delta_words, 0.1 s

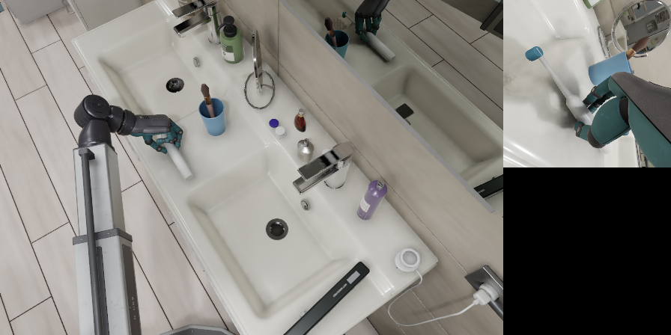R -280 965 561, 27 91 -31, 84 -7 53, 21, tips 15 30 122, 24 65 122, 6 67 122, -8 30 73, -17 31 65. Camera 985, -5 89 45, 100 6 0

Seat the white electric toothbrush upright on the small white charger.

R left 1 up 15 away 1 close 14t501515495i499493498m500492497r500499496l501499496
